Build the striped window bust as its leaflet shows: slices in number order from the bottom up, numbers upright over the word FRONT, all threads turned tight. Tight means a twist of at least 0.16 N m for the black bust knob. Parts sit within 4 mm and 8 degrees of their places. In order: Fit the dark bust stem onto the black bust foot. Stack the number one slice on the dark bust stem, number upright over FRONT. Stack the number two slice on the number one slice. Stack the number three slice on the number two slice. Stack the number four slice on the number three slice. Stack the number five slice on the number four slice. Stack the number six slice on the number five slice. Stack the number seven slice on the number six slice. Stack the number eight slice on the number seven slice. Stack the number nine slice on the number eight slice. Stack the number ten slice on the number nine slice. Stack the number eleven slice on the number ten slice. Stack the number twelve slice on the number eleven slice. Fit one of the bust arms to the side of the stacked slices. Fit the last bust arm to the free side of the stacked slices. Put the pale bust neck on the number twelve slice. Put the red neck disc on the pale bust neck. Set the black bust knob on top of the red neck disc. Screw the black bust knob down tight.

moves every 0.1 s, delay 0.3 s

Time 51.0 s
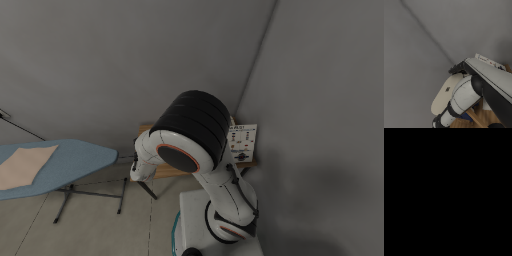C550 R472630367484519597598488519136t519481672i531653675m506649678r479677661l451661636e500539276

R503511498503500504500
R502507500
R500503502
R497502504
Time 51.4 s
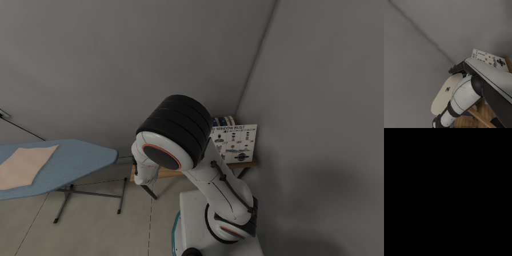C550 R473635366482510598598495518136t519480672i531653675m506649678r479677661l451661636e494542278

R497502503498500497500
R499501501496500495500
R501501500495500494500
R502501500495500495500
